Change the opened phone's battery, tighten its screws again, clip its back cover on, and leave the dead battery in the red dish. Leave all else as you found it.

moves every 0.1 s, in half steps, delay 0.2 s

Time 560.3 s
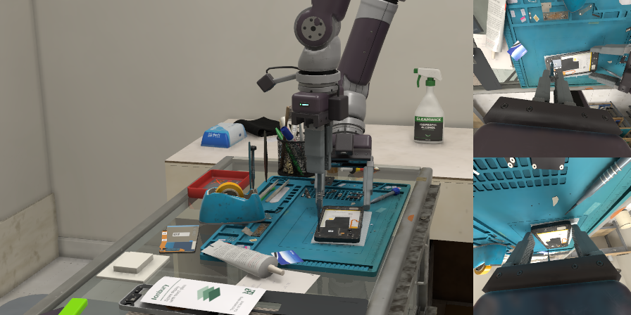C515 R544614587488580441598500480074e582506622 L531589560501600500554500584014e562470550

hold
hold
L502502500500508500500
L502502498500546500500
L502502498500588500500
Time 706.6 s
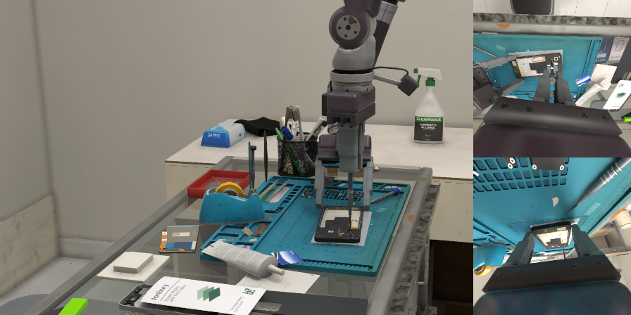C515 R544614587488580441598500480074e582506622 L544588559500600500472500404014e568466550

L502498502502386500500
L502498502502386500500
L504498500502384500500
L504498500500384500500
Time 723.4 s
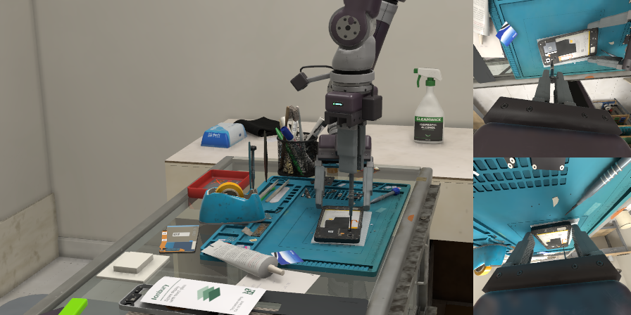C515 R544614587488580441598500480074e582506622 L544589559500600500557500582014e569467550

L502500500
L502502498
L502504498
L502504500
hold
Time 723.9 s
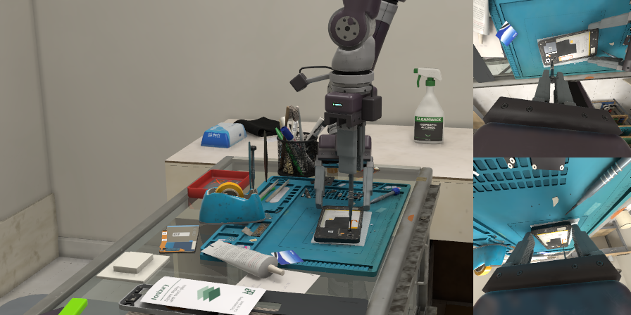C515 R544614587488580441598500480074e582506622 L544589559500600500557500582014e568467550

hold
hold
L504500500500508500500
L504500500500546500500
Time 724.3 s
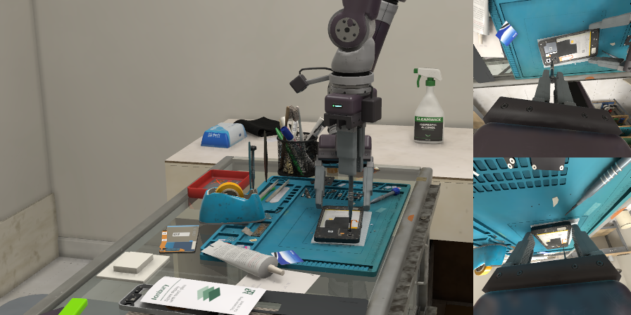C515 R544614588488580441598500480074e582506622 L544589559500600500557500582014e568467550

L504502500500588500500
L502502500500612500500
L502500500500618500500
L502500500500616500500
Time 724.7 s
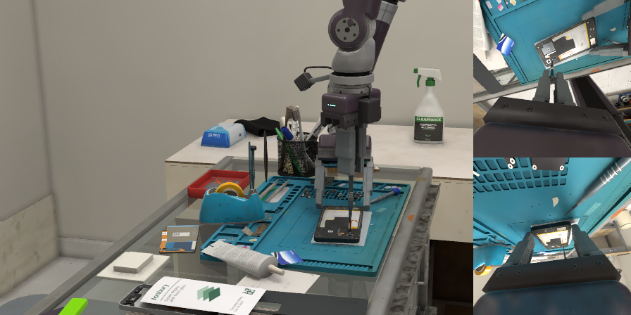C515 R544614588488580441598500480074e582506622 L544589559500600500585500552014e568467550

L502502500500614500500
L502502500500616500500
L504500500500616500500
L504500500500618500500
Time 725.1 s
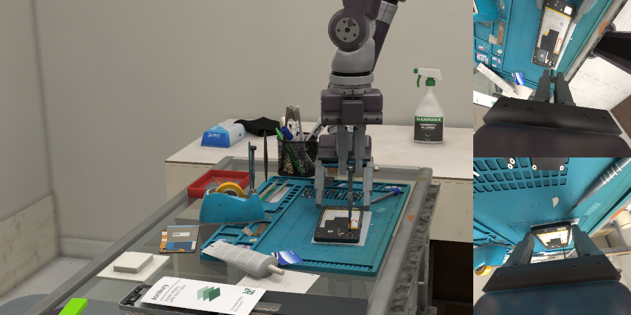C515 R544614588488580441598500480074e582506622 L544589559500600500596500472014e568467550

L502502500498616500500
L502502500498616500500
L504500500500614500500
L504500500500616500500
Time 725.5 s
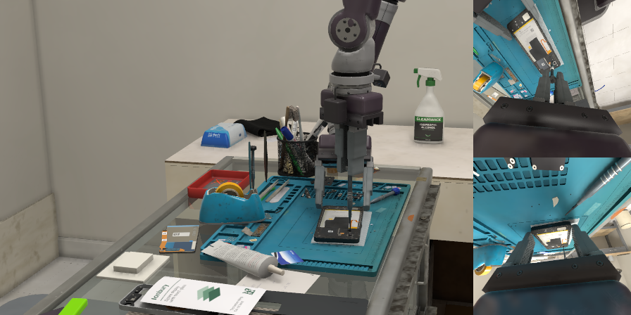C515 R544614588488580441598500480074e582506622 L543589559500600500543500410014e568467550

L504502500500616500500
L504502500498614500500
L504500500498614502500
L502500498500616500500
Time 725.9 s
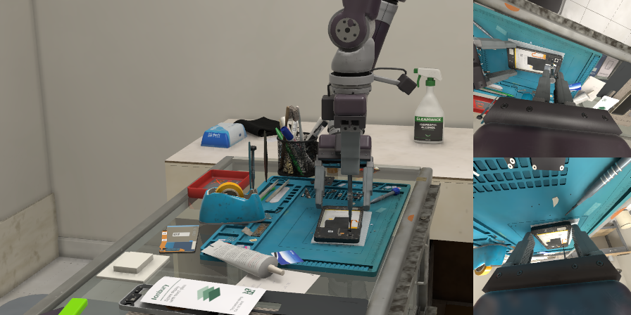C515 R544614588488580441598500480074e582506622 L544589559500600500462500408014e568467550

L502502498500616500500
L502502498498614502500
L504500500498616502500
L504500500498616500500
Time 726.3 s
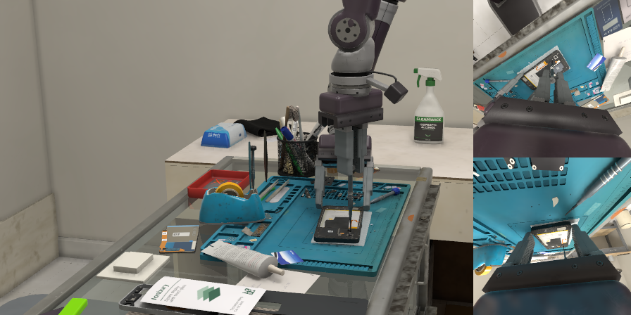C515 R544614588488580441598500480074e582506622 L544589559500600501406500466014e568467550

L502502500500616500500
L502502498500614500500
L504500498500614502500
L504500500500614502500
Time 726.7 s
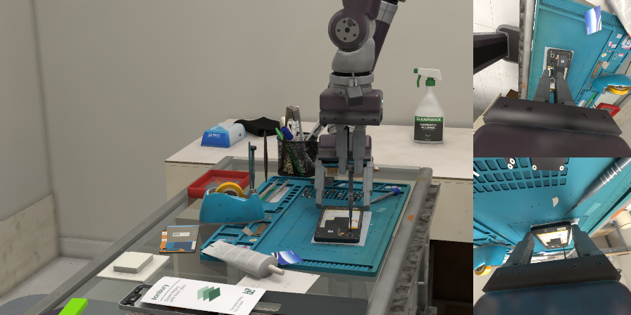C515 R544614588488580441598500480074e582506622 L544589559500600500412500548014e568467550

L502500500498608500500
L502496500498570500500
L502492498500520500500
L502492500502458500500
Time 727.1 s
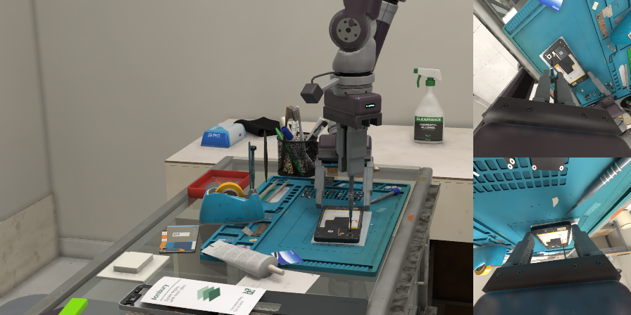C515 R544614588488580441598500480074e582506622 L544589559500600500471500596014e568467550

L502496500502410500500
L502498500500388500500
L502498500500386500500
L502498502500386500500
